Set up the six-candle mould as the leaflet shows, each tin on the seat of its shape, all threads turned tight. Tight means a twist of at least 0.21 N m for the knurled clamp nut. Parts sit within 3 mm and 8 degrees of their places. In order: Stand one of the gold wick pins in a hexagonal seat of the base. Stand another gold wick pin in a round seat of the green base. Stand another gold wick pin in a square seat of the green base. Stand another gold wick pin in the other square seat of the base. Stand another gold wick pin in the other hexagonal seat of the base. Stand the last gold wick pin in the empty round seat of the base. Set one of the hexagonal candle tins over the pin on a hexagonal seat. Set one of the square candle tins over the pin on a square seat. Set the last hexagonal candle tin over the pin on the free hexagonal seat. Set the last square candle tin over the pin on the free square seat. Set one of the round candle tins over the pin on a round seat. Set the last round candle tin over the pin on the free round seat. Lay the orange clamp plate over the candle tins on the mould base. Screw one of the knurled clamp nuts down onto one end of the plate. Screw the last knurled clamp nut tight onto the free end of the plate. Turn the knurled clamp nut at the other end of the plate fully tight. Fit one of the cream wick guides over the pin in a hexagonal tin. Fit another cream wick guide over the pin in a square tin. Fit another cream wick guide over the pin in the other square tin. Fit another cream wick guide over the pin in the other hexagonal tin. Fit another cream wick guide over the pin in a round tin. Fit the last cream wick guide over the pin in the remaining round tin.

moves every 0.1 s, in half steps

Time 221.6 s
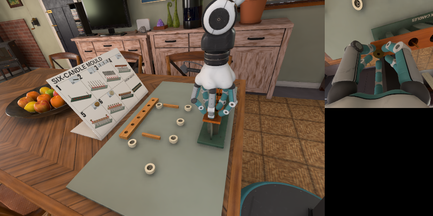C534 R527570355500600500600500500035t500474646i524492646m515521647r484521646l476492646e576420342

R503502499500422500500
R503502499500402500500
R502502501499398502500
R502500501499396502500
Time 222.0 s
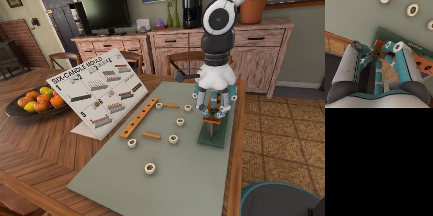C534 R527570355500600499575500566035t500474646i524492646m515521647r484521646l476492646e576420342

R504500502500396500500
R504500502500398500500
R502502501499398502500
R503502499499398502500
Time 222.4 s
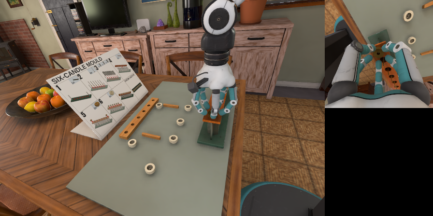C534 R527570355500600500517500599035t500474646i524492646m515521647r484521646l476492646e576420342

R503502499500398500500
R502500501500398500500
R502500501500398500500
R502502501500398500500
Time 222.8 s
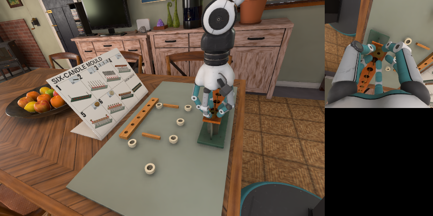C534 R527570355500600500436500577035t500474646i524492646m515521647r484521646l476492646e576420342

R503502499499396502500
R503502499499396502500
R504500502500398500500
R504500502500398500500
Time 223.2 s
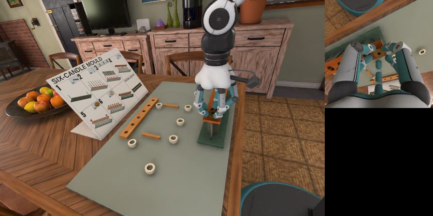C534 R527570355500600500400500510036t500474646i524492646m515521647r484521646l476492646e576420342

R502502501500398500500
R502502501502398501500
R503500499500396500500
R503500499500396500500
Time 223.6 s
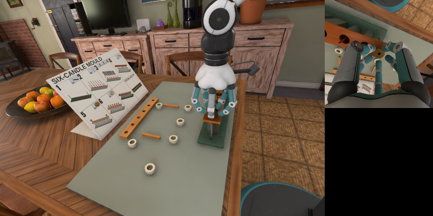C534 R527570355501600500422500437036t500474646i524492646m515521647r484521646l476492646e576420342

R502502501499398502500
R502502501499398502500
R504502502500398500500
R504500500500398500500
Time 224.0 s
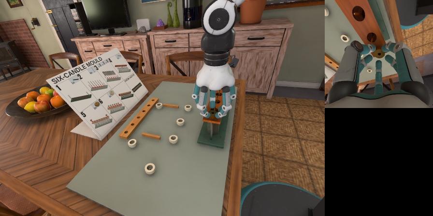C534 R527570355500600500478500402036t500474646i524492646m515521647r484521646l476492646e576420342

R503502499500398500500
R502504501500398500500
R502508501499414502500
R502516501499452502500
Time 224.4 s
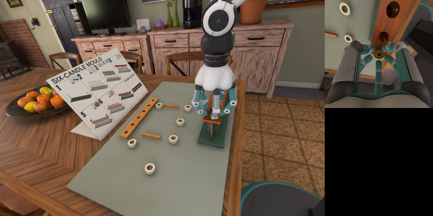C534 R527571355500600499552499415036t500474646i524492646m515521647r484521646l476492646e575420343

R504520500t500502500i498501500m499498500r502499500l502501500
Rt500504500i496502500m497496500r503497500l504502500
Rt500504500i495502500
Rt500504500i495502500m497496500r502496500l504502500
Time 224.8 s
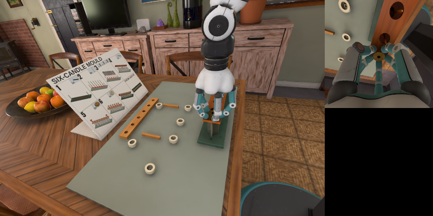C534 R527573355500600499554499416029t500478646i520494647m513518647r487519646l479493647e573422343

Rt500504500i495501500m500499500r502496500l505501500
Rt500505500i499500500r501498500l500500499
R502502501t500503499i494502497m496494497r503496498l506502497
Rt500507495i487504492m491488492r508490493l513504493
Rt500512492i481506488m487483488r511484489l519506489
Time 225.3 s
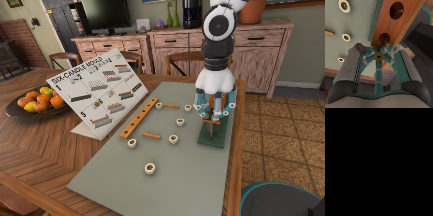C534 R527573355500600499554499416025t500480647i519494647m512517647r488517647l480494646e573422343

Ri482506489m488484489l518506490
Rt500511494i483506490r511486490
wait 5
R499498502
hold
hold
R502498501502544501500
R502498501502586501500
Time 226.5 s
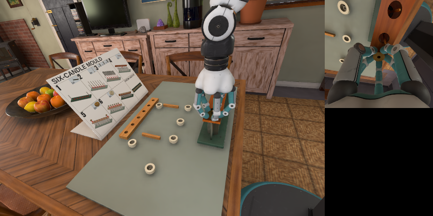C534 R527574355500600499551499414024t500481645i518494646m512516646r488517646l480494646e573422343

R501500503500602500500
R501500503500604500500i483507490m488485490r510485490l518504490
R499498502500606500500
R499498502500606500500
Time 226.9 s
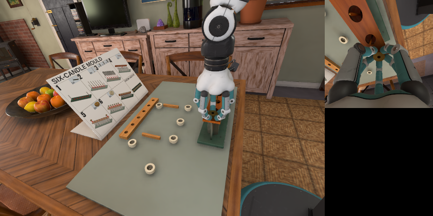C534 R527574355500600500468500405024t500481645i518494646m512516646r489517646l481494646e573422343

R501500503500606500500
R501500503502604501500
R501500503502604501500
R499500502500604500500i483508490m487486490r509485491l517504491
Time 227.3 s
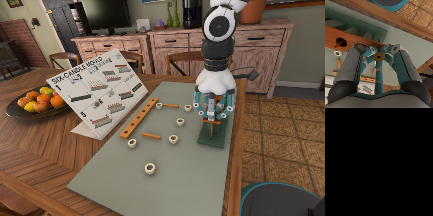C534 R527574355500600500415500447024t500481645i518494646m512516646r489517646l481494646e573422343

R501500503500606500500
R501500503500606500500
R501500503500604500500
R501500503502604501500
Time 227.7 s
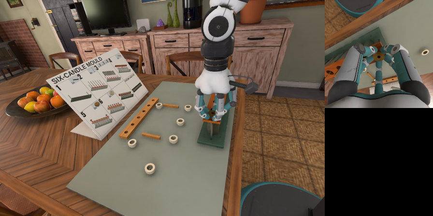C534 R527574355501600500405501532024t500480646i519494646m512517646r488516646l481493646e573422343

R501500503502606501500
R501500503499606502500
R501500503499604502500
R503500504500604500500
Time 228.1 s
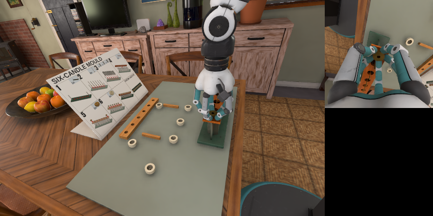C534 R527574355500600500456500590024t500480646i518494646m511516646r488516646l481493646e573422343

R503500504500604500500
R501500503500606500500
R501500503500606500500m490486490r510487491l517506490
R503500504500604500500
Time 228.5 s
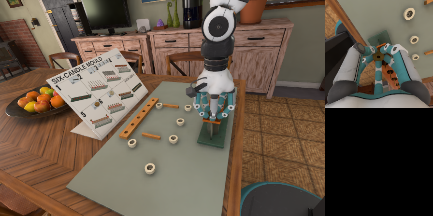C534 R527574355500600500532500595024t500480646i518494646m511516646r487516646l480493646e573422343

R504500502500604500500
R502500501500604500500
R502500501500604500500
R502500501500604500500
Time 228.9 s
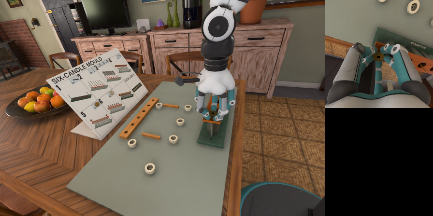C534 R527574355500600499585500553024t500480646i518494646m511516646r487516646l480494646e573422343

R502500501500604500500t500510495i485507491m491487492r510488492l516504491
R502498501500574500500t500504498i493503497m496494497r505494497l508502497
R502498501500532500500t500499500i500499500m499500500r500499500l500500501
R502496501m500500499r499500500l499500500
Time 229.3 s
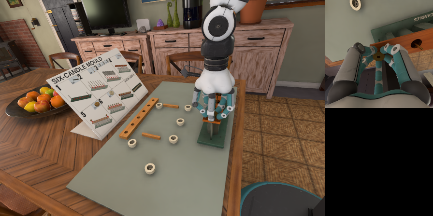C534 R527574355500600499600500493026t500479646i519494647m512517647r487517647l479493647e573422343

R502492501i501500499m500500499
R502488501t500499500i501500499m500500499r500500499l500500499
R502486501t500498500i502500500m501501500r499501499l499499499
R504490500t500497500i503499500m501502499r499501499l498499499
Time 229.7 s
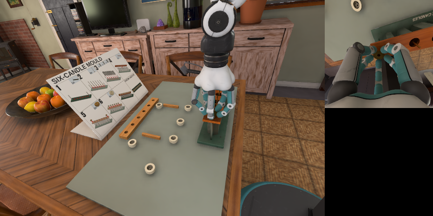C534 R527572355500600499600500493028t500479646i520493646m513518646r486518647l478493647e575420343

R504496500i504499500m502502500r499502500
Rt500498500m502502500l498499500
hold
Rt500498501
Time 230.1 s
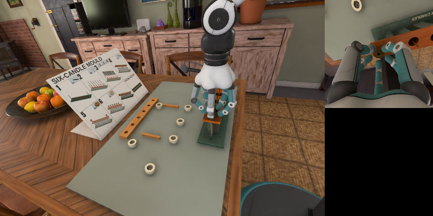C534 R527570355500600499600500493034t500475646i523492646m515520646r485520646l476492646e576420343

Ri501500500r500501500
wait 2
R504502500
hold
R502502501
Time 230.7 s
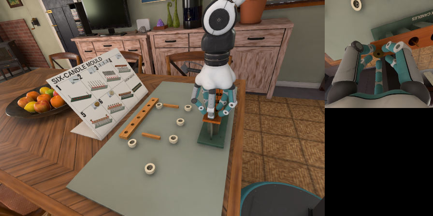C534 R527571355500600499600500493035t500474647i524492646m515521646r485521646l476492646e576420343

R502502501
R502502501500486500500
R503502499502448501500
R503500499502414501500
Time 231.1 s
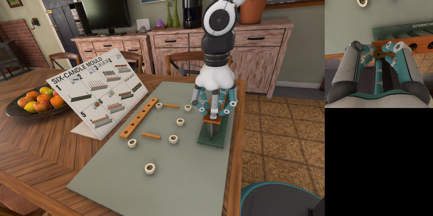C534 R527571355500600500598500519035t500474647i524492646m515521646r485521646l476492646e575420342

R504500500500398500500
R504502502500396500500
R502502501500396500500
R502500501500396500500
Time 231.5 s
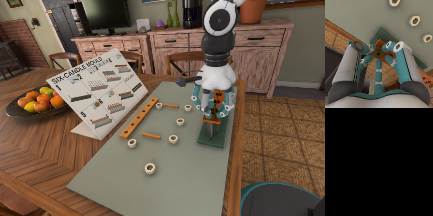C534 R527571355500600500556500583035t500474647i524492646m515521646r485521646l476492646e575420342

R503500499500396500500
R503502499500396500500
R502502501498396499500
R502502501498396499500
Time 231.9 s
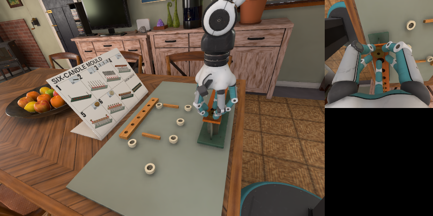C534 R527571355501600500481500598035t500474647i524492646m515521646r485521646l476492646e575420342

R502500501499396502500
R504500502499396502500
R504502502500396500500
R503502499500396500500
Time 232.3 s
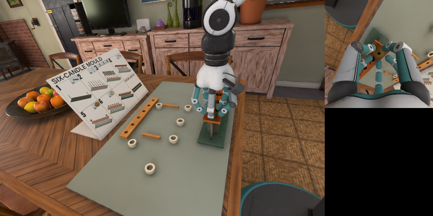C534 R527571355500600500417500556035t500474647i524492646m515521646r485521646l476492646e575420343

R503502499500396500500
R502500501500396500500
R502500501500396500500
R502500501499396502500
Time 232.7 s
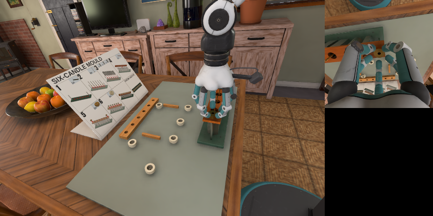C534 R527571355500600500400500491035t500474647i524492646m515521646r485521646l476492646e575420342

R502502501499396502500
R504502502502396501500
R504502500502396501500
R503500499500396500500
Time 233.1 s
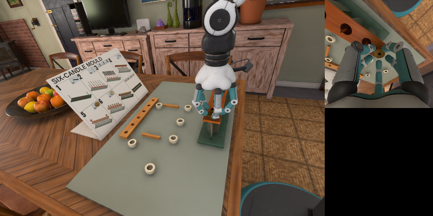C534 R527571355500600500444500417035t500474647i524492646m515521646r485521646l476492646e575420342

R503500499500396500500
R502502501500396500500
R502502501500396500500
R502502501500396500500
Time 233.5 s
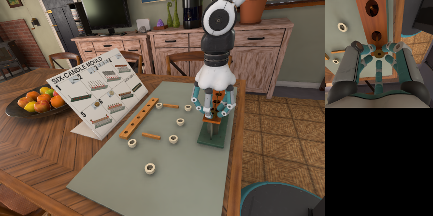C534 R527571355500600500518500402035t500474647i524492646m515521646r485521646l476492646e575420343

R503504499500402500500
R503514499499436502500
R504520502499476502500t500502500
R504516502500496500500t500505500i496501501m498497501r502497501l504501501
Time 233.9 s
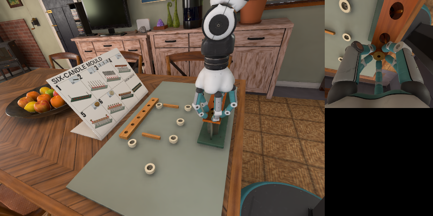C534 R527574355500600500554500416035t500475647i524492646m515521646r485521646l476492646e573421343

Rt500505500
R503502499t500505500i496501500m497496500r503496500l504502500
Rt500505500i494502500m496495500r504495500l506502500
Rt500503499i495501498m497496498r503496498l505502498
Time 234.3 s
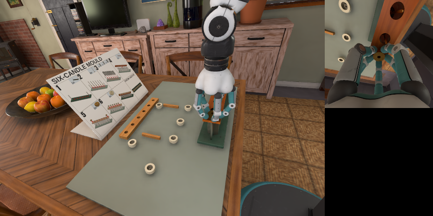C534 R527574355500600500554500416027t500480648i520494647m513518648r487518648l480493648e573422343

Rt500507495i490503494m493491494r507490494l511504494
Rt500512492i484505490m489485489r511485489l517505489
Rt500513492i484506490m489485489r511485489l517506489
Rt500512494m489486490
Rl516505491
Ri485505491
Rm489487491
hold
hold
R502498501
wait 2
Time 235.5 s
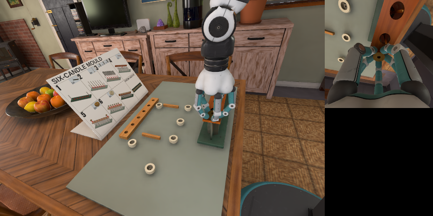C534 R527574355500600500554500416024t500480646i518494646m512516646r488516646l481494646e572422343

R502498501500542500500
R502498501500586500500
R502498501500602500500t500510495i487505493m489489492r510488492l515503492
R502498501500602500500t500512494i485505492m488488491r511486491l517503491
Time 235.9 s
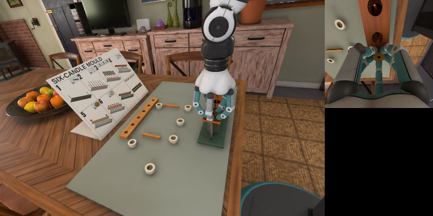C534 R527574355500600500516500401024t500481646i518494646m513516646r488517646l481494646e572422343

R502498501500604500500r511486490
R501498503500604500500
R501498503500602500500i485506491
R501498503500602500500
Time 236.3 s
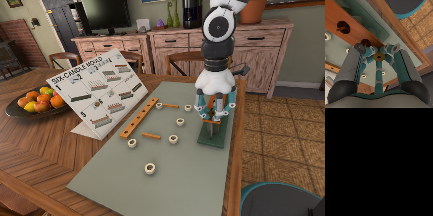C534 R527574355500600499435500424024t500481646i519493646m513516646r488517646l481494646e572422343

R501498503502604501500
R501498503502604501500
R501498503500602500500m487487490r509485491
R501498503500602500500
